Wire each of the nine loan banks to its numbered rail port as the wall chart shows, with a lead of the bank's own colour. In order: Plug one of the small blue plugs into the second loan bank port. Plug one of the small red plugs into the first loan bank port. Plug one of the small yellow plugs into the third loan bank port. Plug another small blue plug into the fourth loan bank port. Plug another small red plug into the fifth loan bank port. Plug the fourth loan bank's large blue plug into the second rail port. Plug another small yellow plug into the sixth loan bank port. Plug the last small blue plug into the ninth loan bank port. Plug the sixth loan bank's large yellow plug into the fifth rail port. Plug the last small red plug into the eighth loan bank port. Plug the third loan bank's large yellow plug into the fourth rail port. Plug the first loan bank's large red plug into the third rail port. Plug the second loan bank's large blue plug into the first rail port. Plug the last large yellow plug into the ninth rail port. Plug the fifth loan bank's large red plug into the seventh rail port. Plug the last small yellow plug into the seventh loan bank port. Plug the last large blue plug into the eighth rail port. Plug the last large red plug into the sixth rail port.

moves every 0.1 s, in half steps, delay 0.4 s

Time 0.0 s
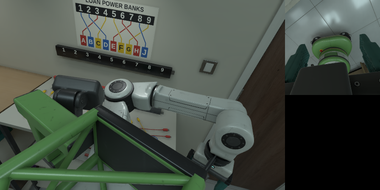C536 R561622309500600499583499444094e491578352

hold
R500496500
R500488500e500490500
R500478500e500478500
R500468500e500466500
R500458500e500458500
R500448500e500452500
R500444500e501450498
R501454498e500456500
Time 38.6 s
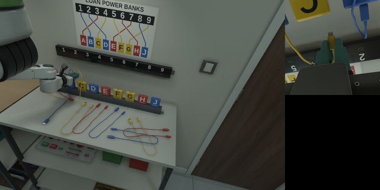C536 R411633470522525594403497523012e340581362

R500500500500500500500
hold
hold
R495508503
R492516504499500497500
R494518505
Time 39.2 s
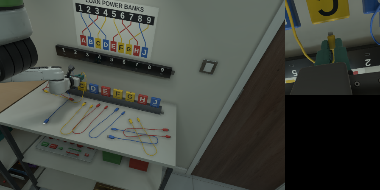C536 R417636471519526595402500520012e344586367

R499514502
R500512500
R501512498
R500512500
R500516500
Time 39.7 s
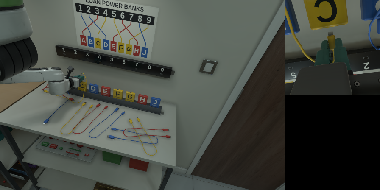C536 R416638472520526594402501520012e345587366

R500522500
R501522498
R500516500
hold
R500516500
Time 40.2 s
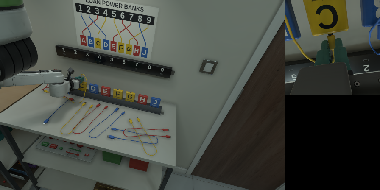C536 R416640472520525595402501520012e346590365

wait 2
R500508500
R500500500496498501512
hold
R502498501497500501500
hold
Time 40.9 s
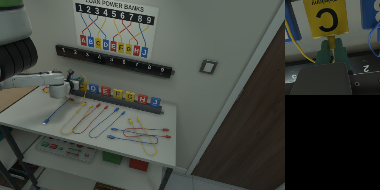C536 R416641472520524595402501520012e346591364

hold
hold
hold
hold
R496492473
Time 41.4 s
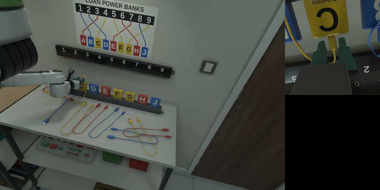C536 R416641472519526595402501520024e346590366

R490484444
R482472417500502500500
R483464402503508503500e465472405
R492460405513530511500
R506462420522550517500
R530472438524562522500
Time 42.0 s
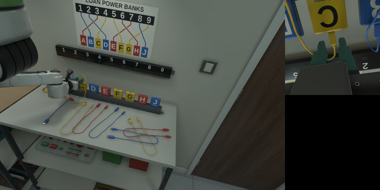C536 R415640466519526595402501520024e344589361

R552480454524566524500
R565488468524568524500
R564492476523566526500
R562496482523564528500e530556505
R564498484522564530500
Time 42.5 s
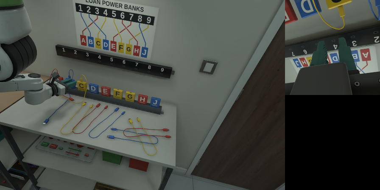C536 R415630444545518587413486548024e336580338

R563500486524566531500
R562502488523564533500
R562504490523562533500
R560508490523562534500
R558510489524560537500
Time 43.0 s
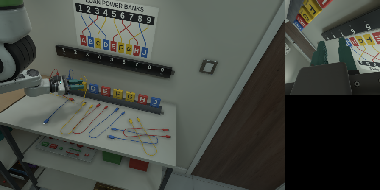C536 R431628438584519552460456580024e341591336

R558512489526558538500
R558516489528558538500
R557518491530556539500
R557522493532554539500
R556524490534552540500
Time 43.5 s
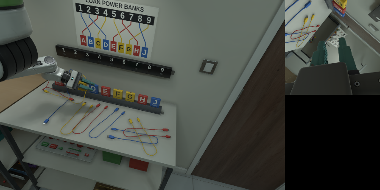C536 R447630435591540506524436573024e343586364

R556526490537550541500
R557528493540546540500
R557532491540544538500
R557536491542544539500e595478576
R557540491547542538500
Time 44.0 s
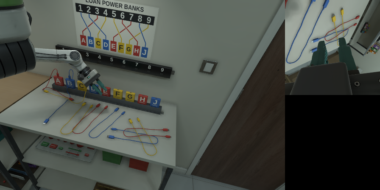C536 R462635432567571480574439528024e355571396

R559546493550538535500
R556554497550536533500
R551560499548532528500
R535562503533520517500
R520558504515508507500
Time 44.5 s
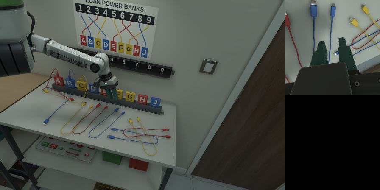C536 R477645429530595493591469473024e379562417

R506538502
R502514501
hold
hold
hold
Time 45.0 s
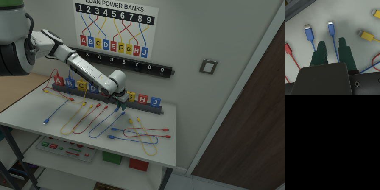C536 R488660429512597520585500448024e402569424

R502520507501498498500
R504544514503498499500
R507552513503498499500
R507544511
R502528507
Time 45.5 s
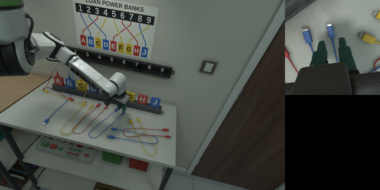C536 R488662430513597521585500448024e403571424

hold
hold
R501498498500500500476
hold
hold
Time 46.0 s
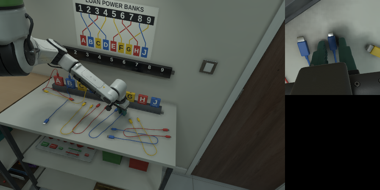C536 R489673433513597522586500449024e405577422

hold
hold
hold
hold
hold
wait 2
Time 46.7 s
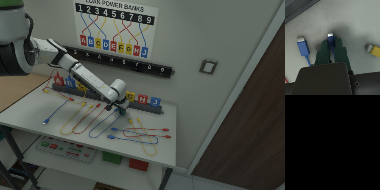C536 R489673432513597522586500449012e405577422

R497478484
R495454469497498497500e477484501
R495436469479488487500e454476498
R496430478457478476500e437470493
R490432491446472466500
R480438502445470462500
R471448512448466458500
